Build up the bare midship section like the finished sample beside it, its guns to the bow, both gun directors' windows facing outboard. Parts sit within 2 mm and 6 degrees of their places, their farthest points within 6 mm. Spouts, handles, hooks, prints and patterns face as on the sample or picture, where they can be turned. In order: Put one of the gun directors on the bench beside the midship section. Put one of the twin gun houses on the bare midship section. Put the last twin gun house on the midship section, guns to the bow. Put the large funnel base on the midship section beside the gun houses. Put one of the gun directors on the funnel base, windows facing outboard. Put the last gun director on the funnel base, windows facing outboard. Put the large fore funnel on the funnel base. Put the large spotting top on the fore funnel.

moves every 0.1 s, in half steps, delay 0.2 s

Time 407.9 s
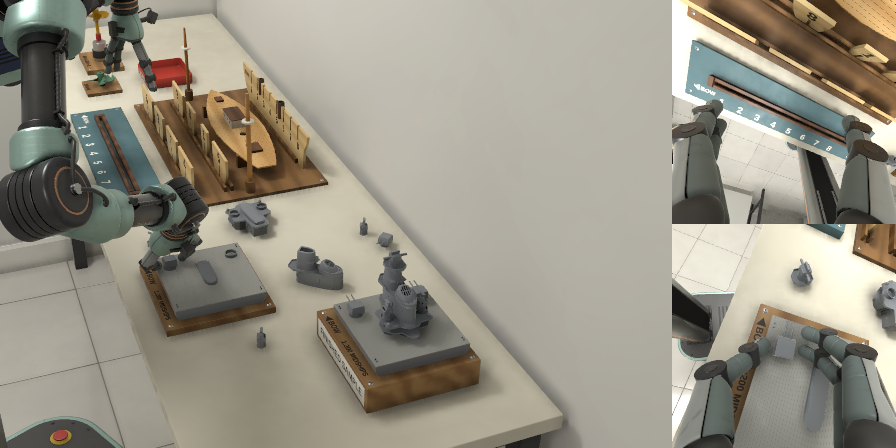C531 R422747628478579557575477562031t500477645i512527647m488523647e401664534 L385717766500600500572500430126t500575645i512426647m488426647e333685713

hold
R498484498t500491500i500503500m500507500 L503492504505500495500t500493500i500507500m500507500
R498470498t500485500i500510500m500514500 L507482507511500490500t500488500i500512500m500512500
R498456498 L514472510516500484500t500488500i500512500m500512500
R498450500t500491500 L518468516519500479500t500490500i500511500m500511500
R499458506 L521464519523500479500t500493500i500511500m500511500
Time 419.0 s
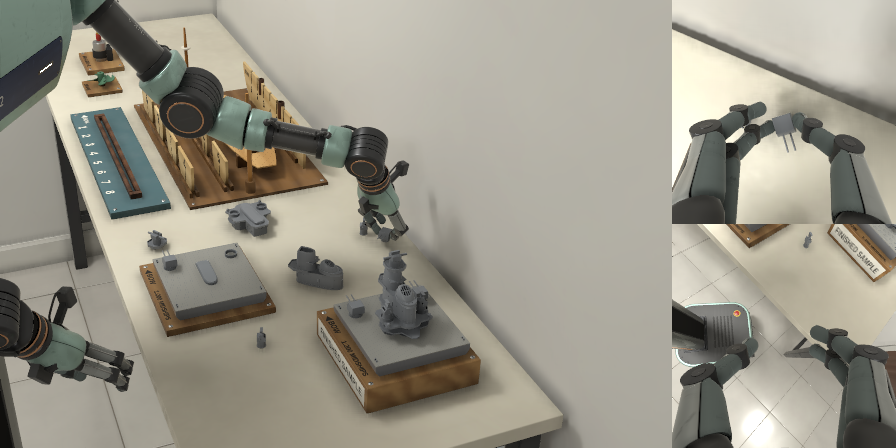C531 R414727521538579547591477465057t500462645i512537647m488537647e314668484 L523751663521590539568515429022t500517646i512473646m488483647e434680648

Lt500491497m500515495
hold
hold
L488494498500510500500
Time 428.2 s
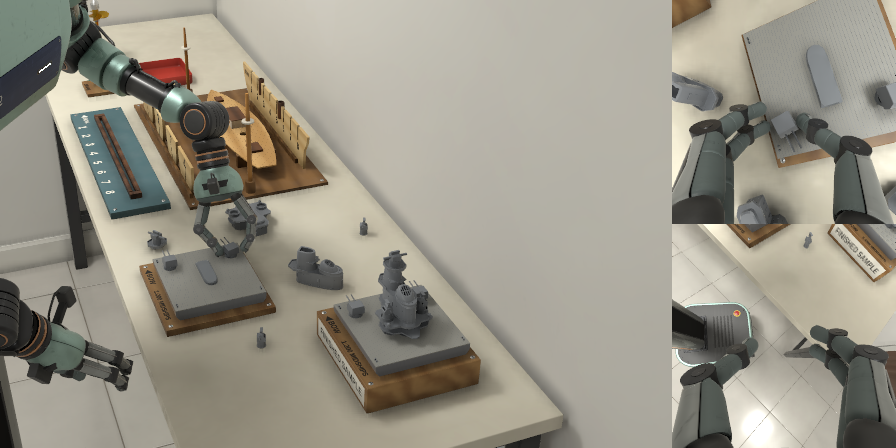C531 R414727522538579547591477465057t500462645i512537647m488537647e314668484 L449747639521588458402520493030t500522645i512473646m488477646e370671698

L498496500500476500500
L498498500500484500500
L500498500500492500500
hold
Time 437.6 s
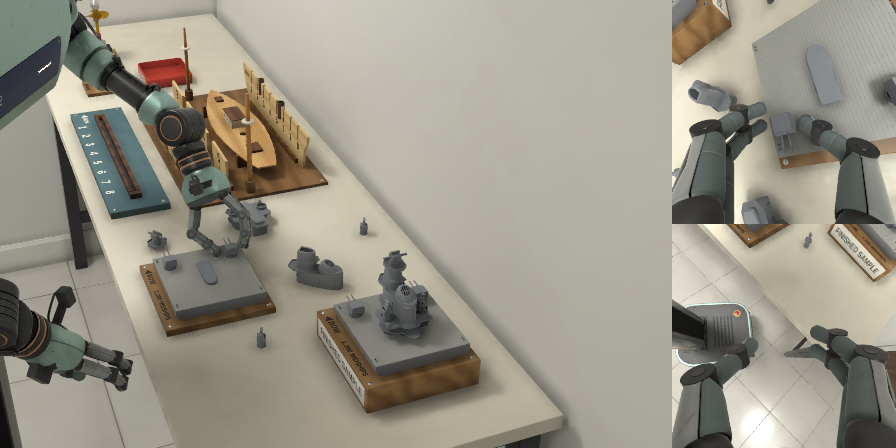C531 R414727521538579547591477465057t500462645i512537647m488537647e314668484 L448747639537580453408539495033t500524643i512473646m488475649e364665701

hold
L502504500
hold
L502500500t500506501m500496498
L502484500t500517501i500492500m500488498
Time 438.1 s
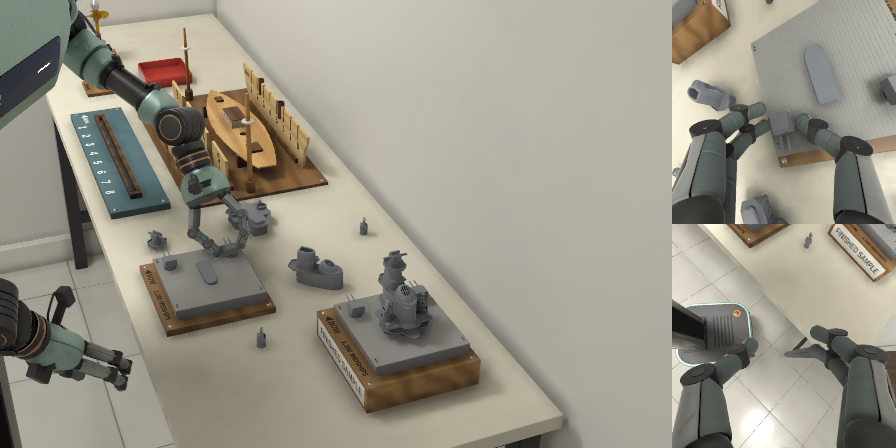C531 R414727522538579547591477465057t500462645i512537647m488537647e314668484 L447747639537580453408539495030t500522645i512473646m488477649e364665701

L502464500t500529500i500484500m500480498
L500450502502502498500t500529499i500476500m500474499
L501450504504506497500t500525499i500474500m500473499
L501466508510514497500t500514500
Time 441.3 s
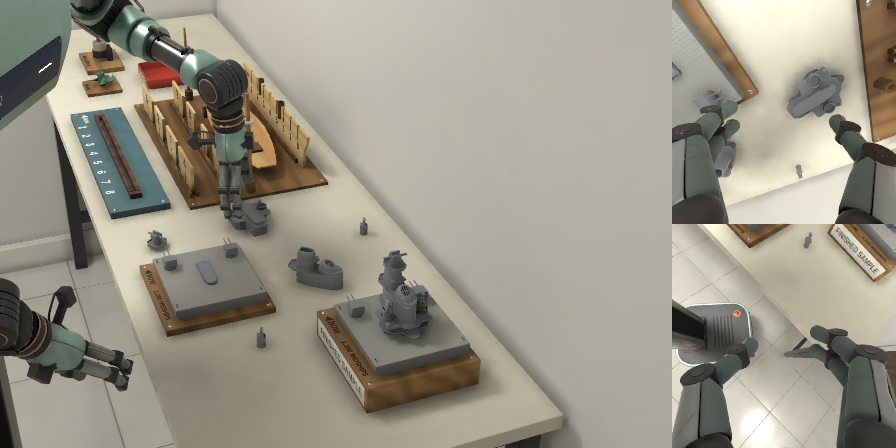C531 R414727522538579547591477465057t500462645i512537647m488537647e314668484 L452735667507599508520491597102t500560646i512441647m488441646e385661709

L503498520512532512500
L503498520512532514500
L503498520510532515500
L503498520508532515500
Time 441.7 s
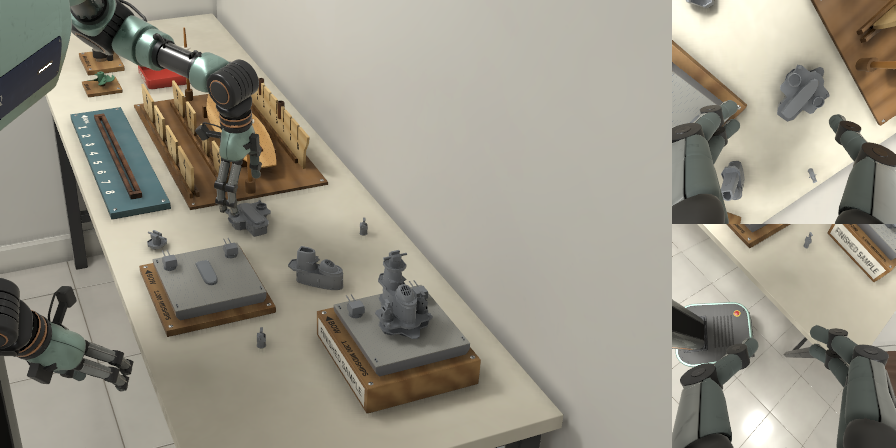C531 R414727522538579547591477465057t500462645i512537647m488537647e314668484 L453735672500599517545485588102t500560646i512441647m488441646e387666704

L503498522508532517500
L503498522509532519500
L505498520509532519500
L505498520507532519500
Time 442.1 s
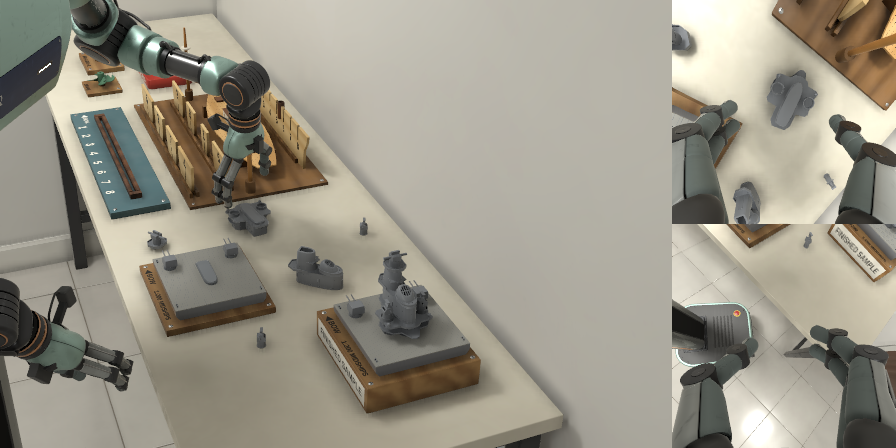C531 R414727522538579547591477465057t500462645i512537647m488537647e314668484 L454735677492597523566487574102t500560646i512441647m488441646e389670701

L503498520505530520500
L501498520504528518500
L502502518502526518500
L500516512502518512500
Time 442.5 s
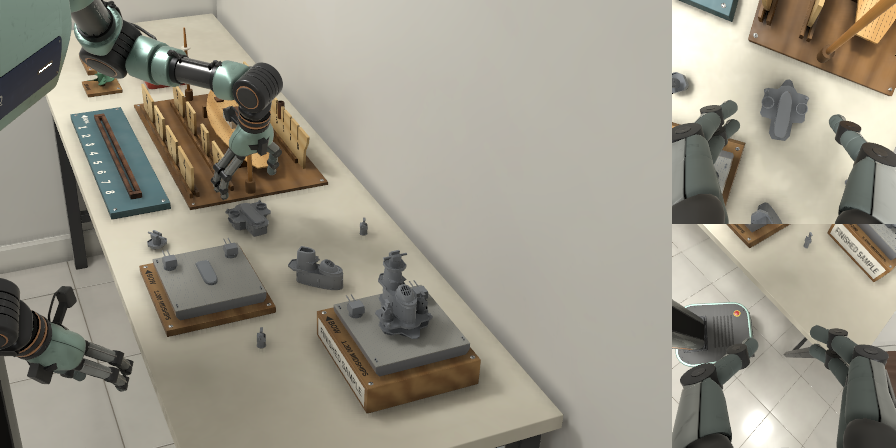C531 R414727522538579547591477465057t500462645i512537647m488537647e314668484 L454735681485594530582496556102t500560646i512441647m488441646e392674697

L499530504503508506500
L498532502502504502500
L500524500
L498514500
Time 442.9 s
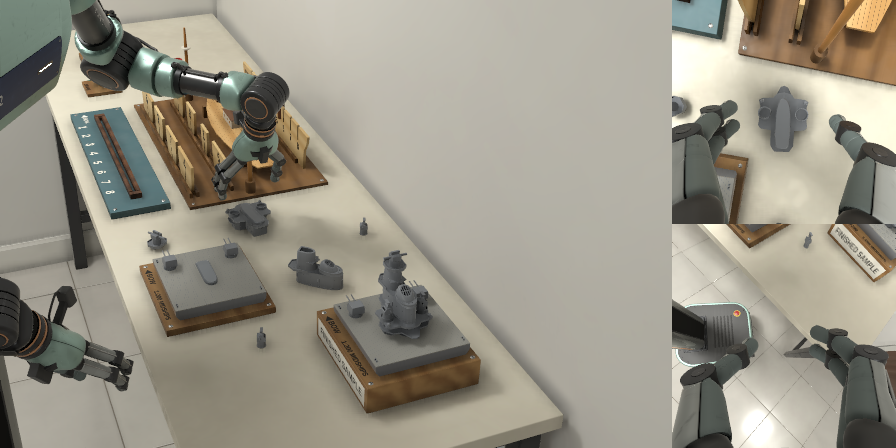C531 R414727522538579547591477465057t500462645i512537647m488537647e314668484 L455740683481593533587500549102t500560646i512441647m488441646e392678692

hold
hold
hold
L498514500
L498532500500498500500
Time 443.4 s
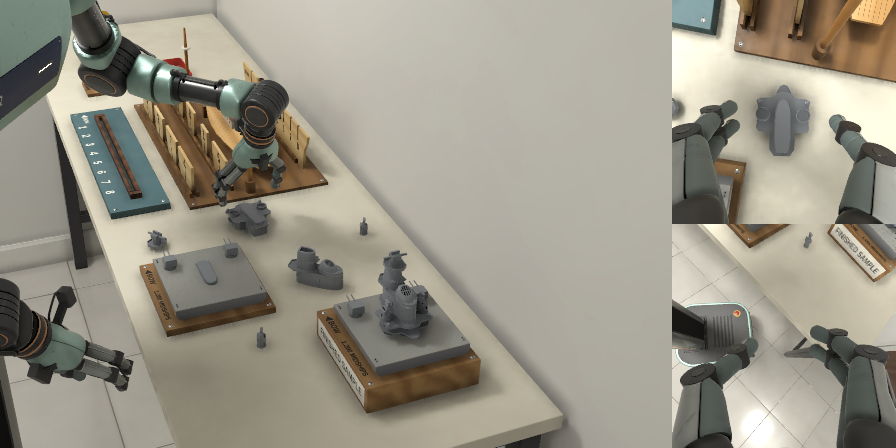C531 R414727522538579547591477465057t500462645i512537647m488537647e314668484 L455742683482593533587500549102t500560646i512441647m488441646e391679691

L498546500
L498552500
L498544500
L498528500
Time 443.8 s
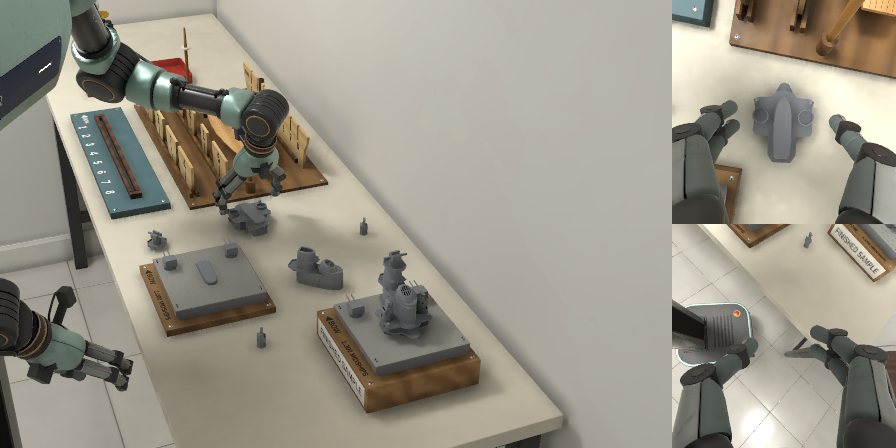C531 R414727522538579547591477465057t500462645i512537647m488537647e314668484 L455748683481593533587500549102t500560646i512441647m488441646e391682687

L498514500
hold
hold
hold
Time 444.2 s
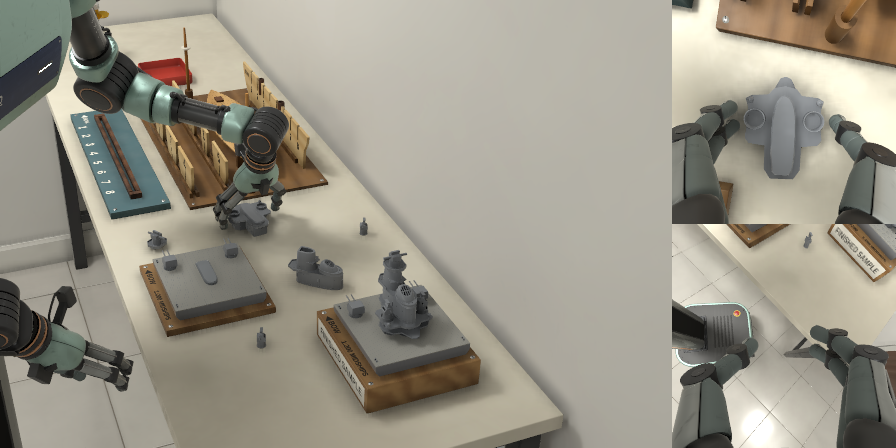C531 R414727522538579547591477465057t500462645i512537647m488537647e314668484 L454756683481593533587500549102t500560646i512441647m488441646e390684683

Lt500492500i500505500m500506500
hold
Li500505500m500506500
Lt500498500i500505500m500506500
Li500505500m500506500
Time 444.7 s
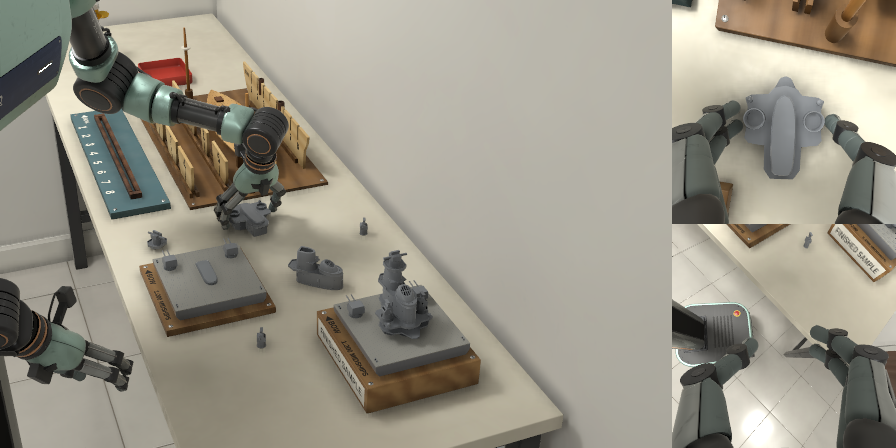C531 R414727522538579547591477465057t500462645i512537647m488537647e314668484 L454755683481593533587500549090t500553646i512446646m488447646e390684683

Li500505500m500506500
Lt500498500i500505500m500506500
Lt500497500i500505500m500506500
Lt500496500i500505500m500506500
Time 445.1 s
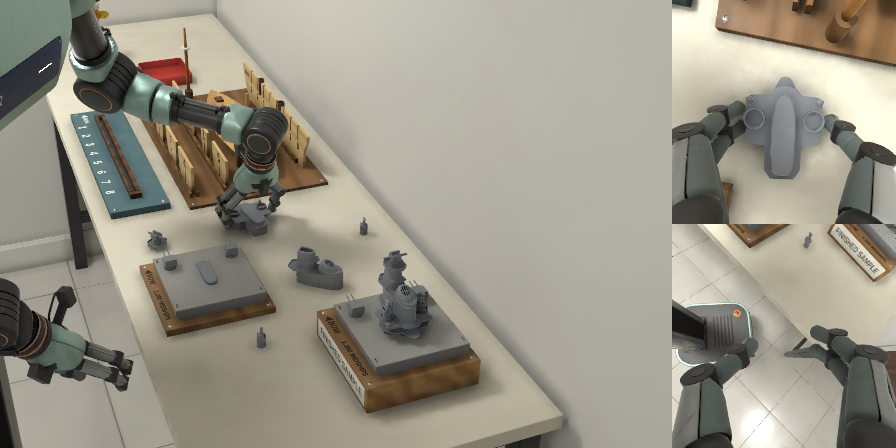C531 R414727522538579547591477465057t500462645i512537647m488537647e314668484 L454755683481593533587500549084t500553646i512451646m488453646e390684683

Lt500496500i500505500m500506500
Lt500496500i500505500m500505500
Lt500501500i500501500m500500501
Lt500489500i500508500m500508500
Lt500477498i500516499m500516499
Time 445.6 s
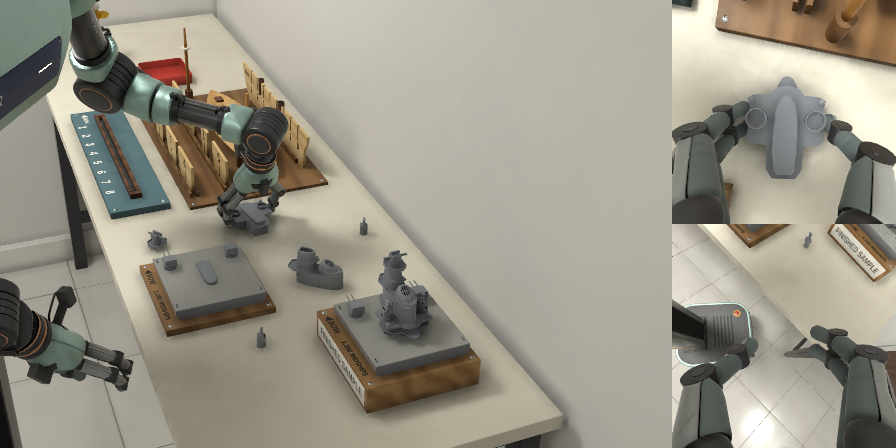C531 R414727522538579547591477465057t500462645i512537647m488537647e314668484 L454755683481593533587500549078t500551646i512456646m488457647e390684683

Lt500467495i500523497m500524496
Lt500469495i500523497
L498490500t500468494i500526496m500525495
L498476500
L498468500t500469495
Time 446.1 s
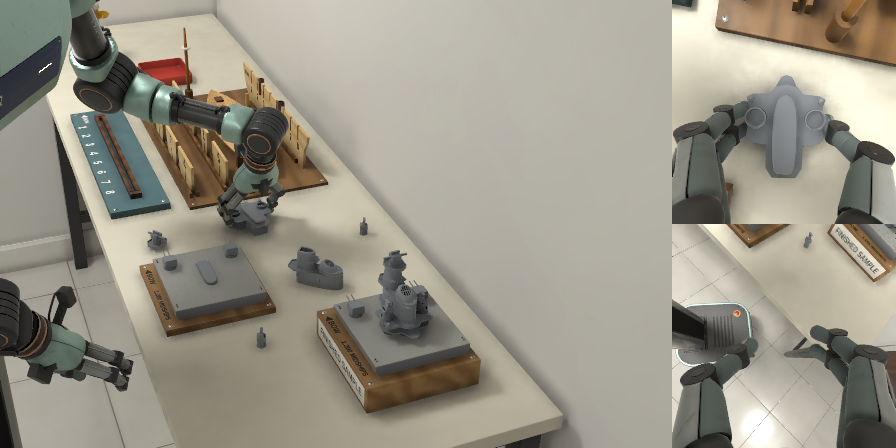C531 R414727522538579547591477465057t500462645i512537647m488537647e314668484 L454755683481593533587500549072t500547645i512456647m488459647e390684683

L498464500
L498472500
L498486500
hold
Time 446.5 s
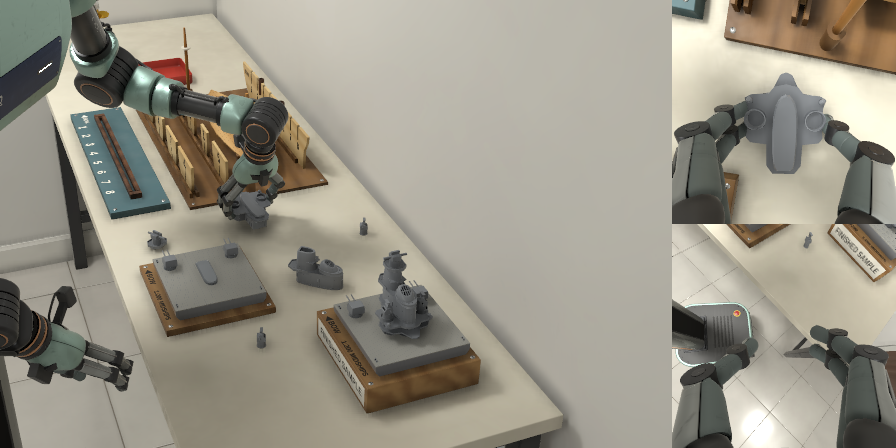C531 R414727522538579547591477465057t500462645i512537647m488537647e314668484 L454749683481593533587500549071t500547645i512457647m488459646e390682687

L500498500
hold
L497494496500496498500
L497490490499486494500
L496484482499478490500
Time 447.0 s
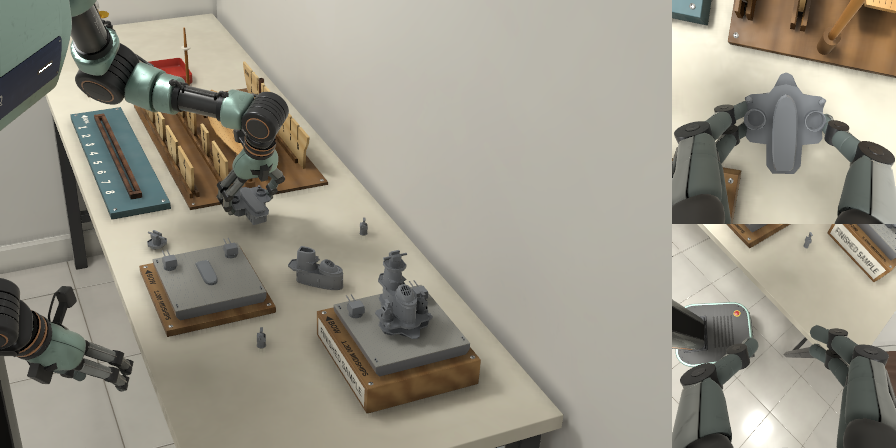C531 R414727522538579547591477465057t500462645i512537647m488537647e314668484 L454748683481593533587500550071t500547645i512457647m488459646e390682687

L493478477498470488500
L492474473500466486500
L492474473500466486500
L492478473498466488500
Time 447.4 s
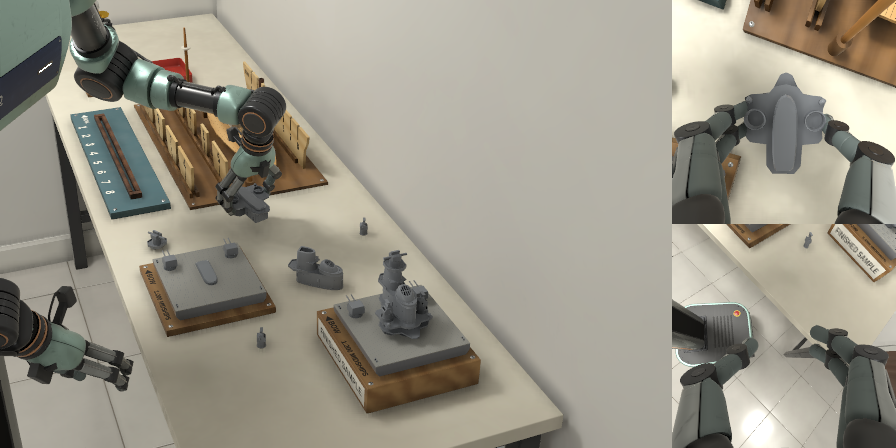C531 R414727522538579547591477465057t500462645i512537647m488537647e314668484 L453744679483594529576494565071t500547645i512457647m488459646e389680689

L492480475498464488500
L494480475498464488500
L492482473496464488500
L492484473496464488500
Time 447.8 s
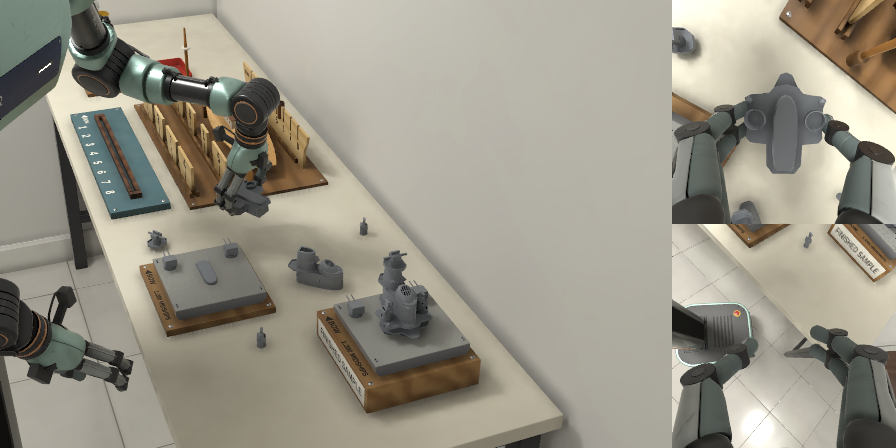C531 R414727522538579547591477465057t500462645i512537647m488537647e314668484 L452740673485596524555488583071t500547645i512457647m488459646e388679691

L492484473497464490500
L494484473497464490500
L492486473497462490500
L492488473497464490500
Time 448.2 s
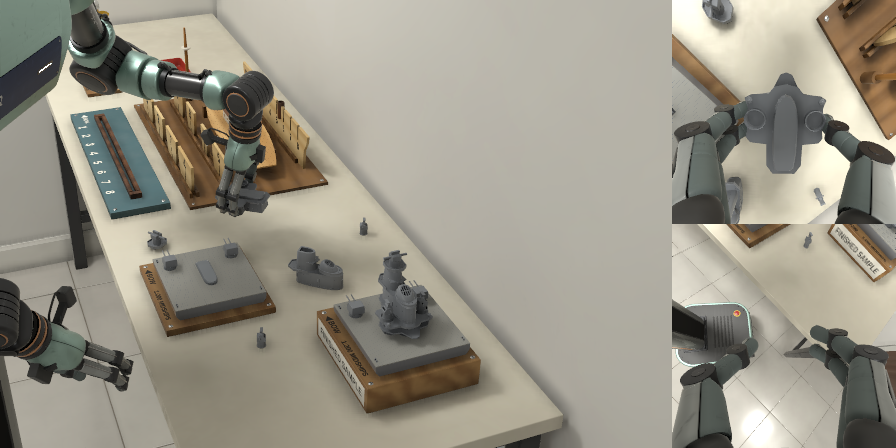C531 R414727522538579547591477465057t500462645i512537647m488537647e314668484 L451736667488598518530486594071t500547645i512457647m488459646e387679691

L492490473497464492500
L492490475497464492500
L494490475495464493500
L494492473495464493500
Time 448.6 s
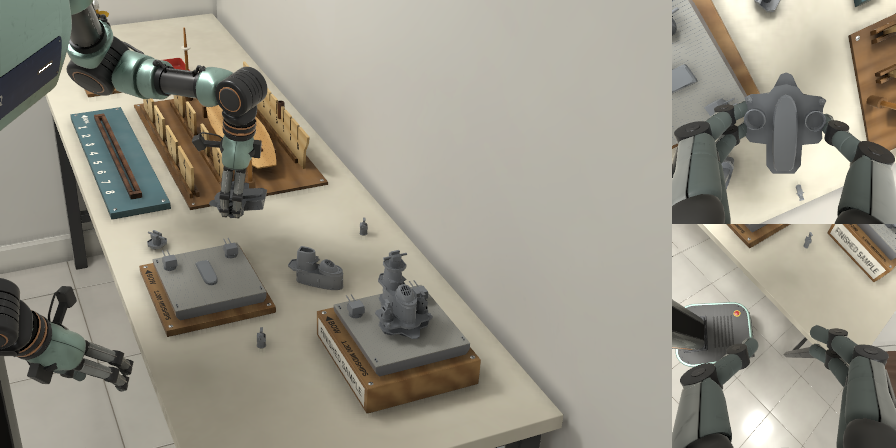C531 R414727522538579547591477465057t500462645i512537647m488537647e314668484 L450734661490599513505487599071t500547645i512457647m488459646e386679691

L494492473495464495500
L492492475495462495500
L492492475495462495500
L492494473495462495500
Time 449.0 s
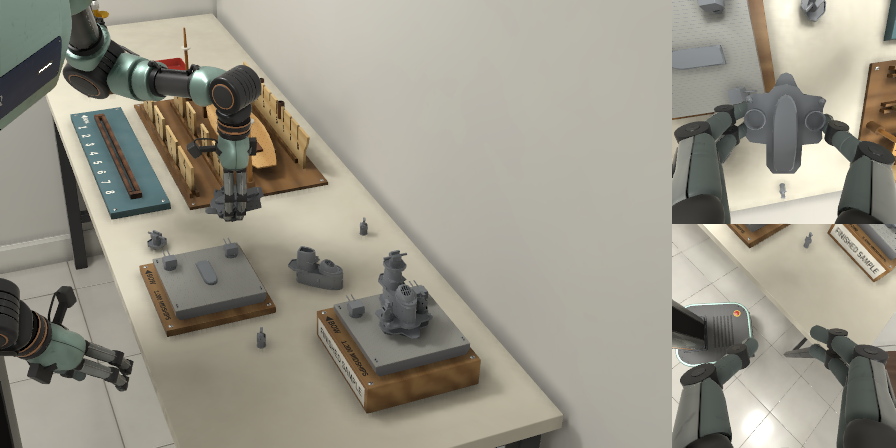C531 R414727522538579547591477465057t500462645i512537647m488537647e314668484 L449733654492599507474491596071t500547645i512457647m488459646e384680689

L494494475495464495500
L494494475495464495500
L492496475495464497500
L492496475494464497500
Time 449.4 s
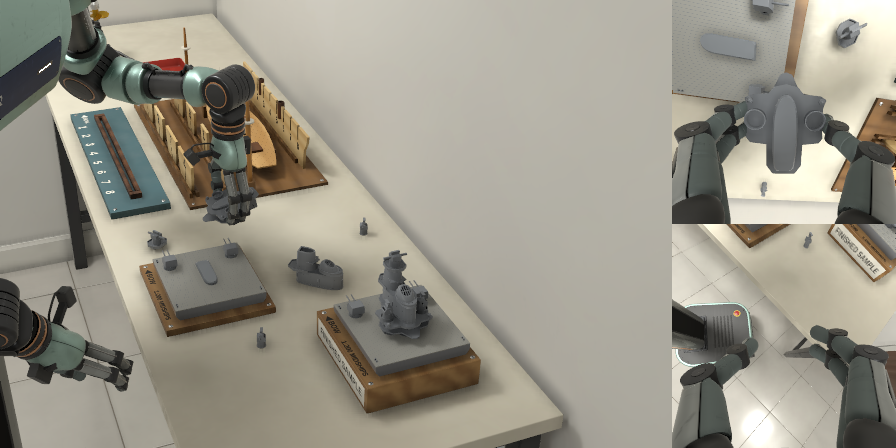C531 R414727521538579547591477465057t500462645i512537647m488537647e314668484 L447731648495600501447496585071t500547645i512457647m488459646e382682687

L492496475494464497500
L492496475494462499500
L492498475494462499500
L494500475494464499500
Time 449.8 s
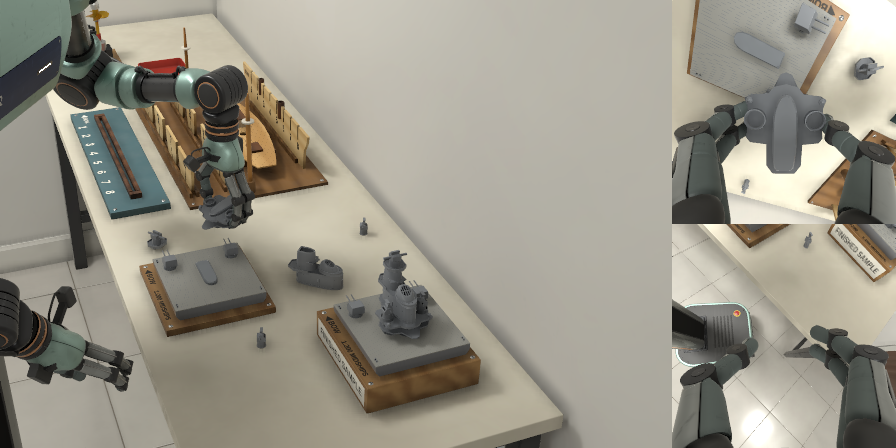C531 R414727521538579547591477465057t500462645i512537647m488537647e314668484 L446731643498600496426501567071t500547645i512457647m488459646e379684683

L494500475494464499500
L494500475492462499500
L492502475492462501500
L493502477492464501500
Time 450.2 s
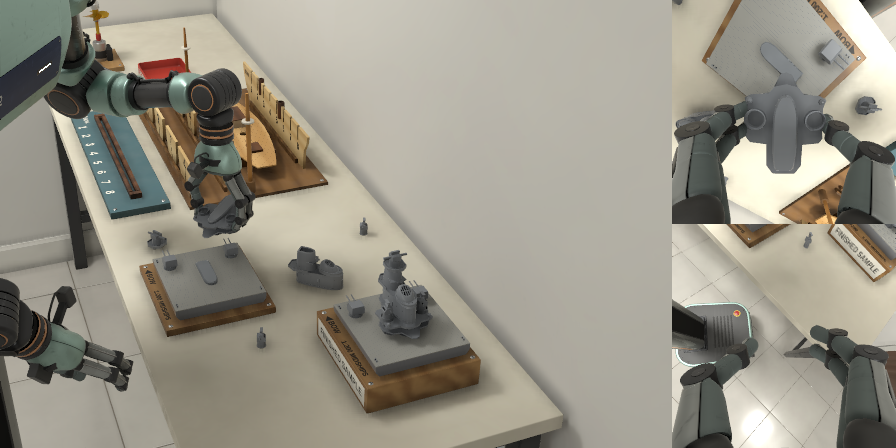C531 R414727521538579547591477465057t500462645i512537647m488537647e314668484 L445731637500600491410504543071t500547645i512457647m488459646e375686678

L492504475492464501500
L492504475492464501500
L492504475492464501500
L495506477492464503500
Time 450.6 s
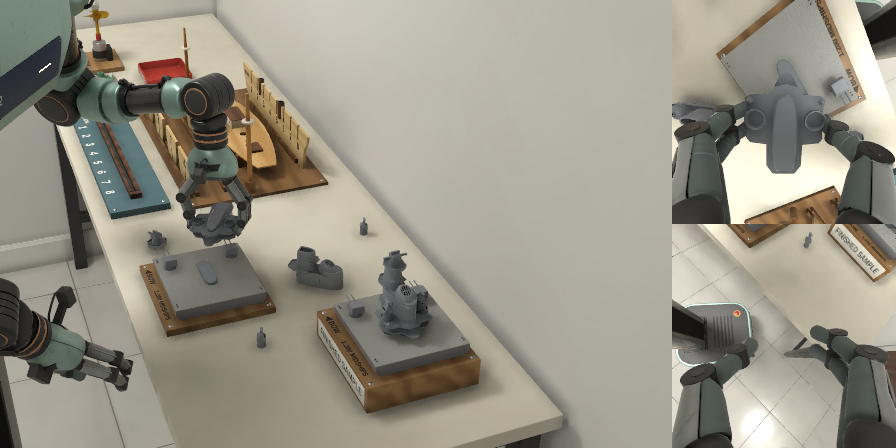C531 R414727521538579547591477465057t500462645i512537647m488537647e314668484 L444732631502599485401505516071t500547645i512457647m488459646e371688673

L495510477492464503500
L494512475492462503500
L493510477492464503500
L493514479492468503500
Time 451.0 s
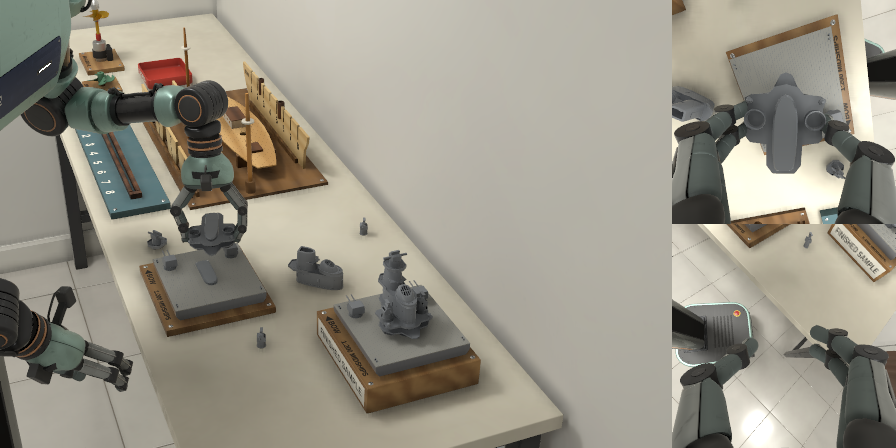C531 R414727521538579547591477465057t500462645i512537647m488537647e314668484 L442734626505598481401503488071t500547645i512457647m488459646e366690665

L494522485494476503500
L497526490496484501500
L499526496
L500526500498498500500
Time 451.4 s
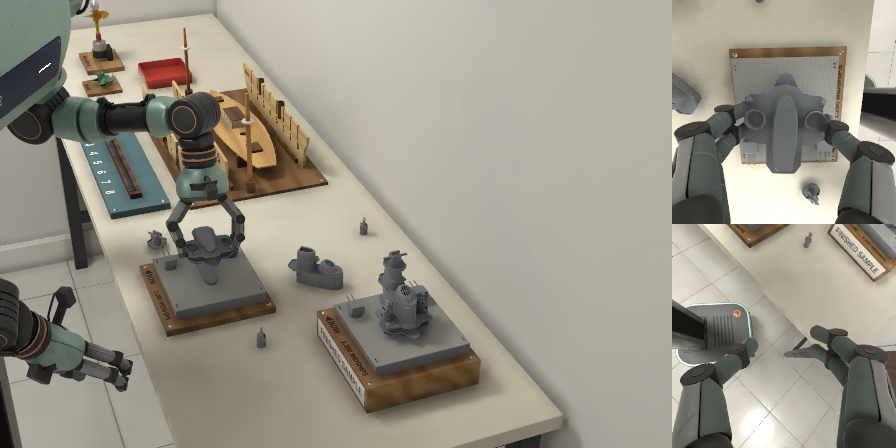C531 R414727521538579547591477465057t500462645i512537647m488537647e314668484 L441738621508597478406500467071t500547645i512457647m488459646e362690660

L500522500
L498514502
hold
hold
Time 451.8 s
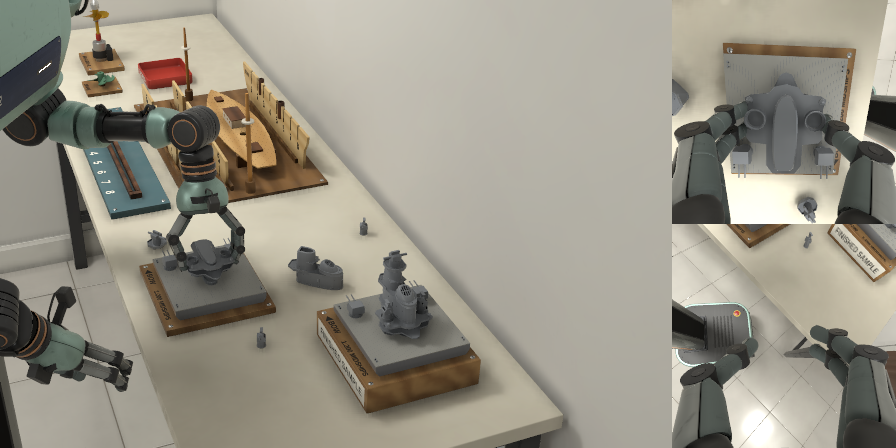C531 R414727521538579547591477465057t500462645i512537647m488537647e314668484 L442743621508597477406499465071t500547645i512458647m488459646e361690659

L500498500
hold
hold
L498502502
L497506505
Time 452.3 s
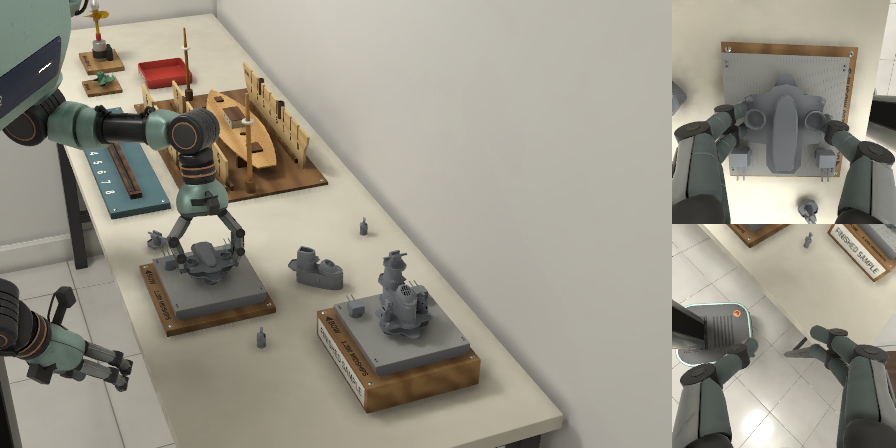C531 R414727521538579547591477465057t500462645i512537647m488537647e314668484 L441744621508597477406499465071t500547645i512458647m488459646e361690659

L496506503
L498506500
L500508500
L500508502
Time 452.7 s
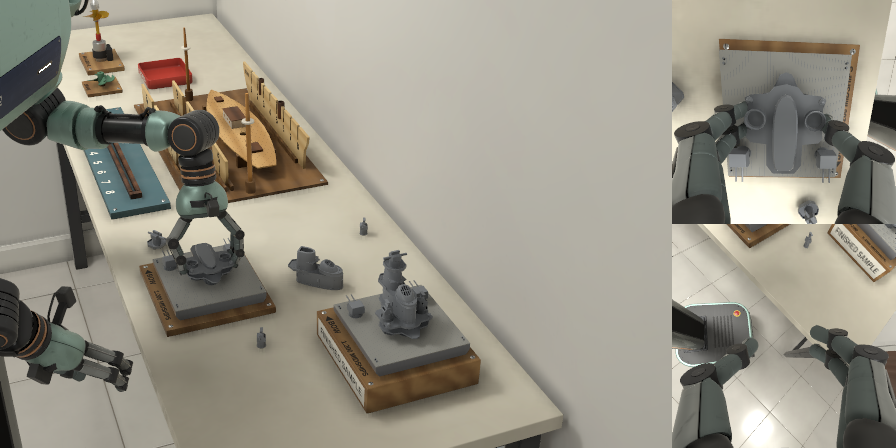C531 R414727521538579547591477465057t500462645i512537647m488537647e314668484 L441745621508597477406499465071t500547645i512458647m488459646e361690659

L500506502
L500508502
L498510502502500502500
L498510502
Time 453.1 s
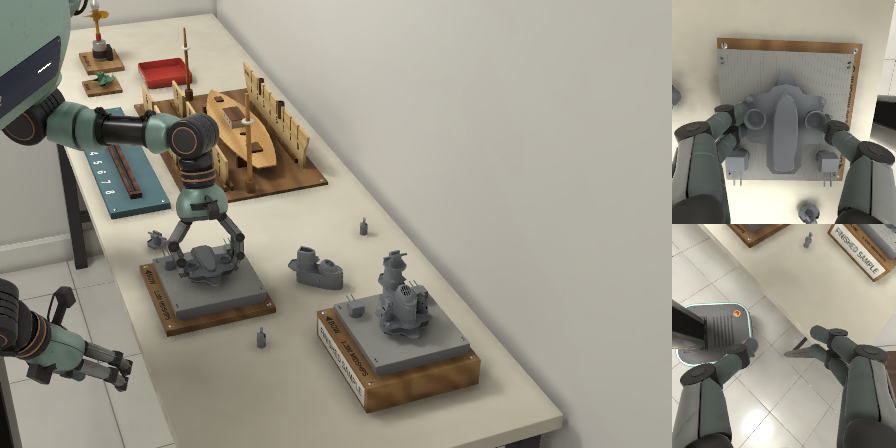C531 R414727521538579547591477465057t500462645i512537647m488537647e314668484 L441746621508597477406499465071t500547645i512458647m488459646e361690659

L498512502
L498514502500500500500
L500500502
hold
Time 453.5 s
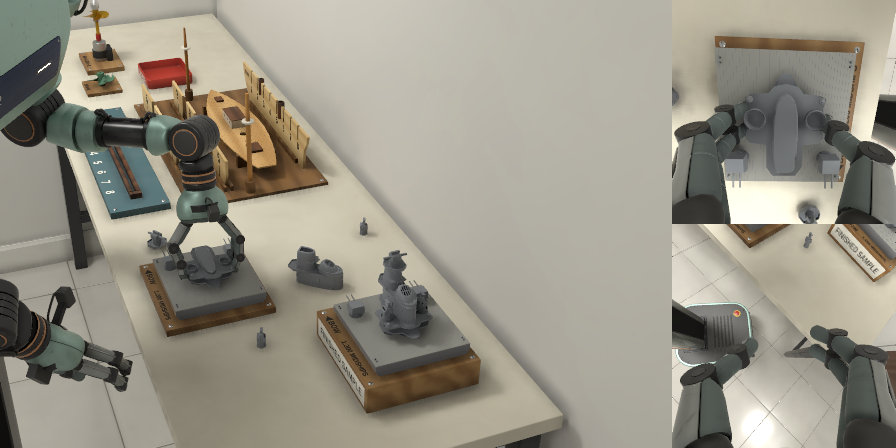C531 R414727521538579547591477465057t500462645i512537647m488537647e314668484 L441747621508597477406499465071t500547645i512458646m488459646e361690659

hold
hold
hold
hold
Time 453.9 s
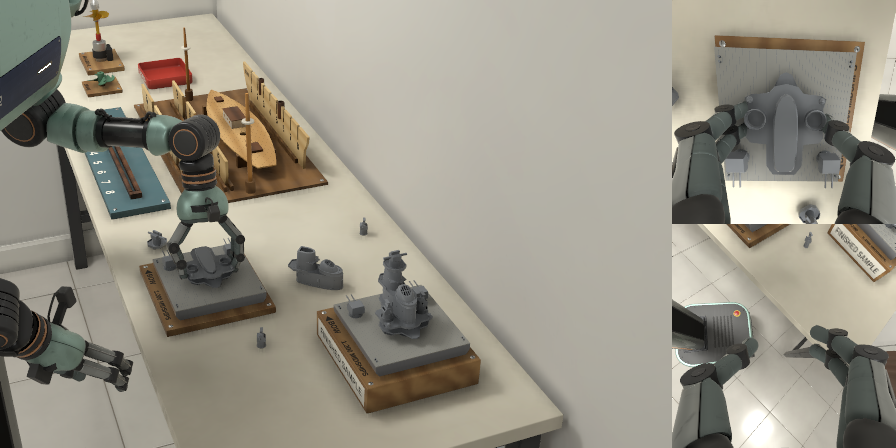C531 R414727521538579547591477465057t500462645i512537647m488537647e314668484 L441747621508597477406499465071t500547645i512458647m488460646e361690658

Lt500484499i500507499m500508499
Lt500516499i500483499m500482499
Lt500520497i500480498m500480498
L500500502t500524495i500480498m500480498
Lt500511498i500492499m500490499
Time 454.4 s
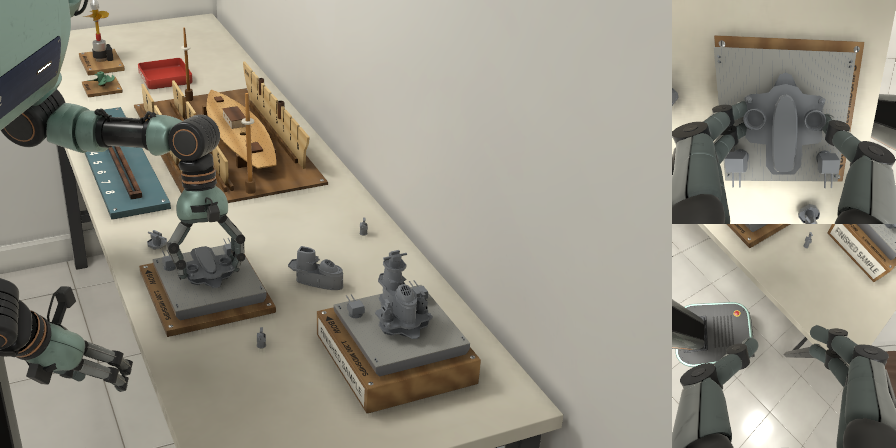C531 R414727521538579547591477465057t500462645i512537647m488537647e314668484 L441747621508597477406499465091t500556645i512447646m488449646e361690658

Lt500496502i500502501m500501501
Lt500489504i500507502m500506502
Lt500489502
Lt500494501
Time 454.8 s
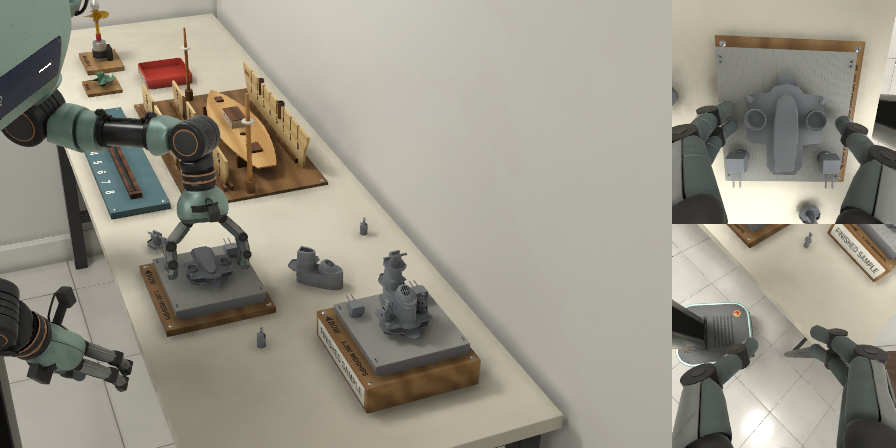C531 R414727521538579547591477465057t500462645i512537647m488537647e314668484 L441747621508597477406499465103t500562644i512441646m488442646e361690659

Lt500497500i500502500
Lm500501500
hold
L498496500t500499500i500503500m500504500
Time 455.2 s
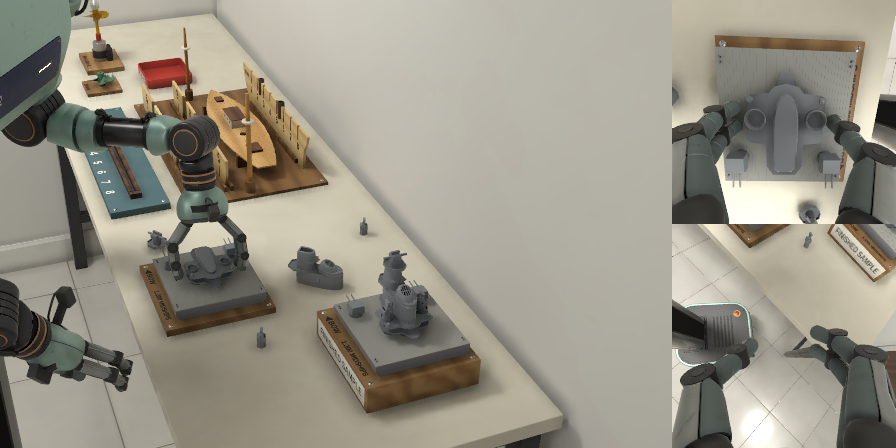C531 R414727521538579547591477465057t500462645i512537647m488537647e314668484 L441747621508597477406499465094t500556645i512445647m488445647e361690659

L498480500t500490500i500512500m500512500
L500462502t500489500m500512500
L503450504500496500500t500490500i500512500m500512500
L507450507500492500500t500501500i500512500m500512500
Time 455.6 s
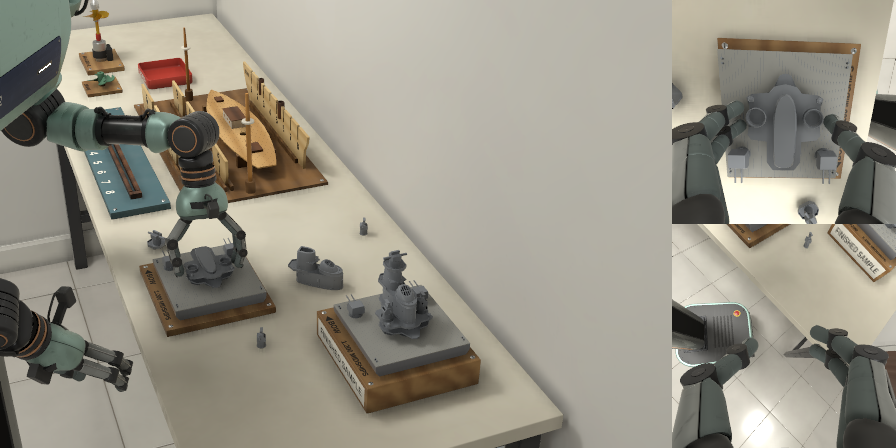C531 R414727521538579547591477465057t500462645i512537647m488537647e314668484 L441743621508597477406499465078t500549645i512454647m488454647e361690659

L518468514498482498500t500508500i500512500m500512500
L529486522497472496500i500512500m500512500
L534496528499466496500i500512500m500512500
L534500530499464496500i500512500m500512500
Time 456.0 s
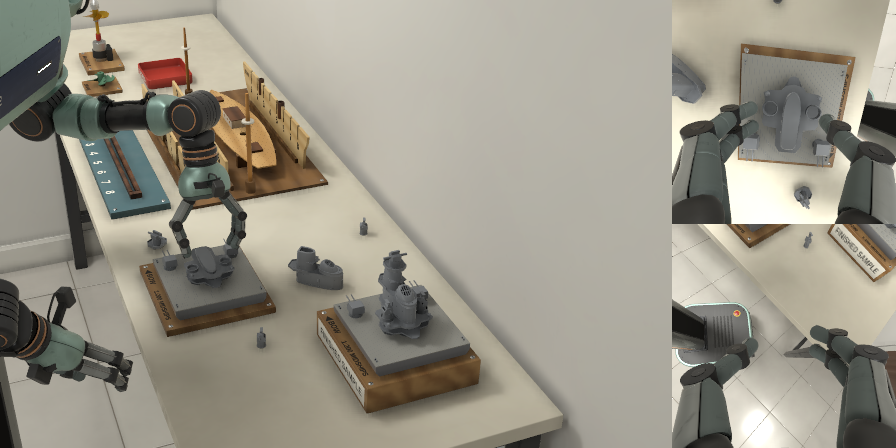C531 R414727521538579547591477465057t500462645i512537647m488537647e314668484 L445736624512597478412500453068t500552645i512467647m488467647e365689666

L536498529499462496500t500491500i500502499m500502499
L536498527499464496500t500480499i500507498m500507498
L536498527499464496500t500489500i500504500m500504500
L536498529501464496500t500488500m500504501
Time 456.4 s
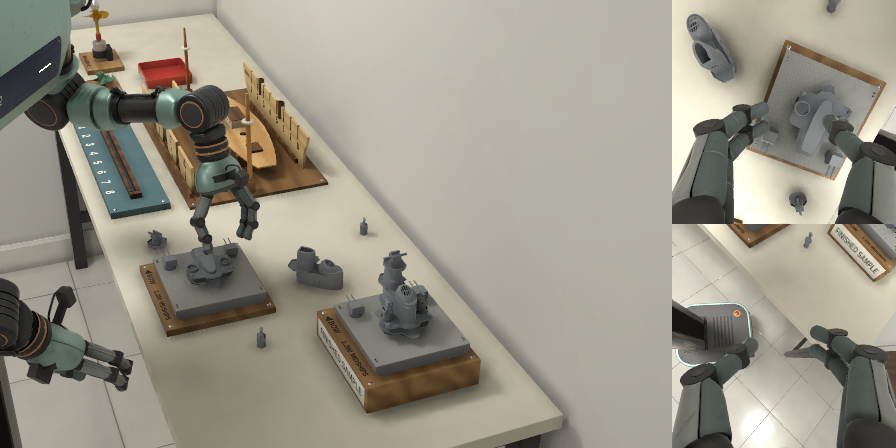C531 R414727521538579547591477465057t500462645i512537647m488537647e314668484 L453735630520596482428502431054t500546645i512475646m488475646e370688673

L536498529501464496500t500488500m500502501
L538500529501462496500t500488500
L538498527501462496500t500488500
L536498527501462496500t500496499i500504499m500504499
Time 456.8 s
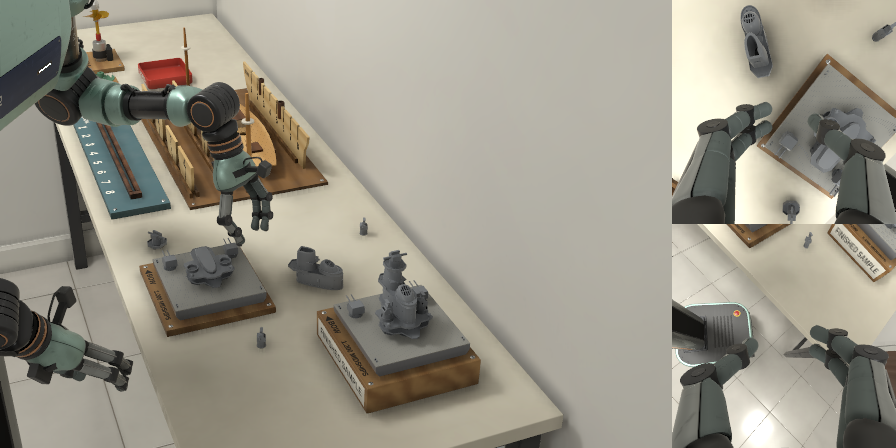C531 R414727521538579547591477465057t500462645i512537647m488537647e314668484 L461735636526596488447504415037t500533645i512479647m488479647e373687676

L536498527501462496500t500487496i500512496m500512496
L536498527503464495500t500496500i500499500m500499500
L536498527503464495500t500493499i500504499m500504499
L536498527504464497500t500502502i500494502m500493502
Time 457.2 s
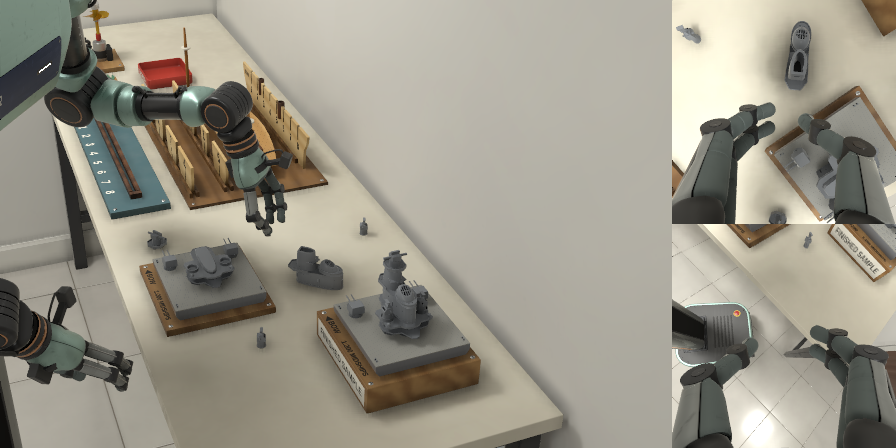C531 R414727521538579547591477465057t500462645i512537647m488537647e314668484 L470735643531595499476507403017t500520643i512486645m488486645e380688675

L536498527504464497500i500496501m500496501
L536498527504462497500
L536498527503464495500
L536496527504464497500
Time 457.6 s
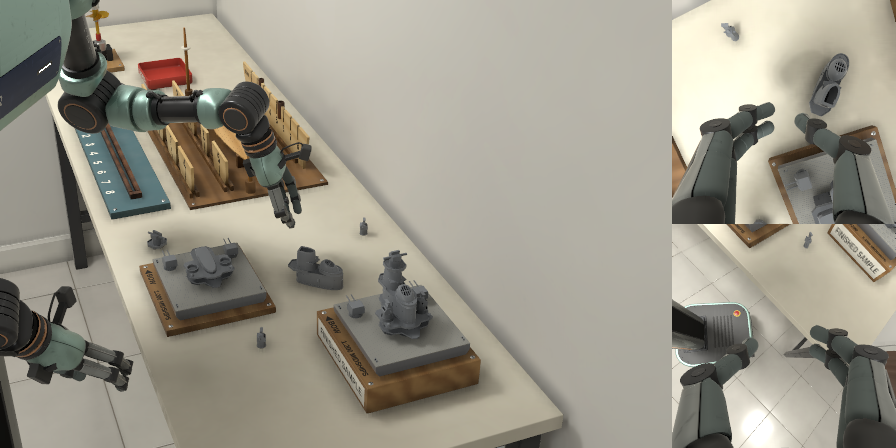C531 R414727521538579547591477465057t500462645i512537647m488537647e314668484 L479735649532594510505509401024t500521645i512481646m488480646e387690672

L536496527504464497500
L538498527504464497500
L538498527504464497500
L536498527504464497500
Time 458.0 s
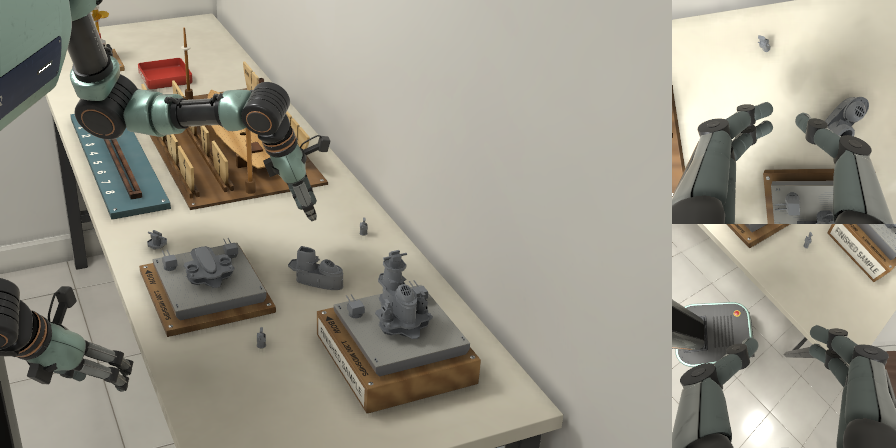C531 R414727521538579547591477465057t500462645i512537647m488537647e314668484 L487735655529593521532511406025t500522645i512480646m488480646e395691668

L536498527504462499500
L538496529504462499500
L538496529504464499500
L538498527504464499500
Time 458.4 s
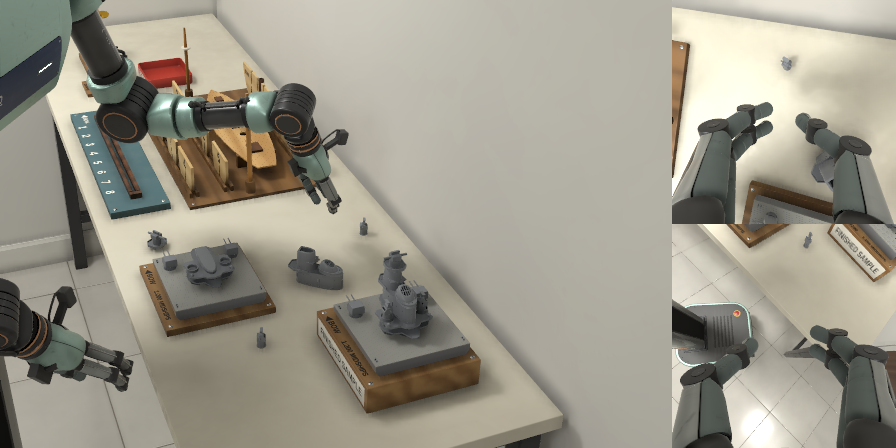C531 R414727521538579547591477465057t500462645i512537647m488537647e314668484 L496735661523592531557513419025t500522645i512480646m488480646e406690664

L538498527506462499500
L536496527506464499500
L538496527504464499500
L536498527504464499500
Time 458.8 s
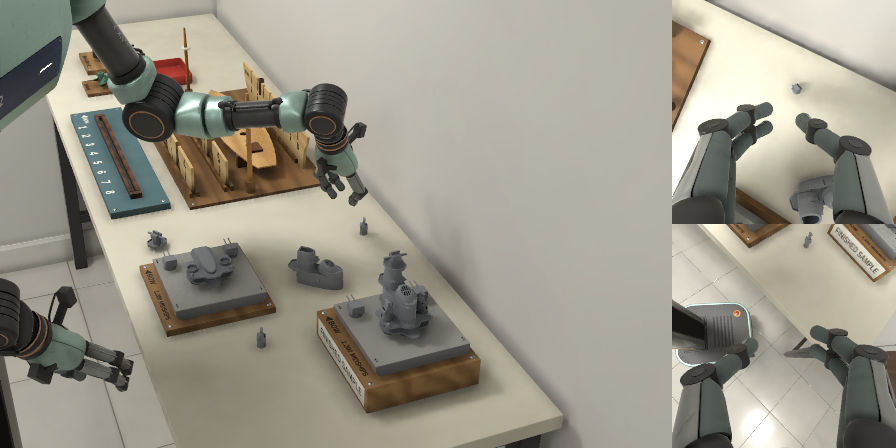C531 R414727521538579547591477465057t500462645i512537647m488537647e314668484 L504734667513591539577516438025t500522645i512480646m488480646e419687659

L534498528504466501500
L532502524502470502500
L520516515502480500500
L509528507502490500500
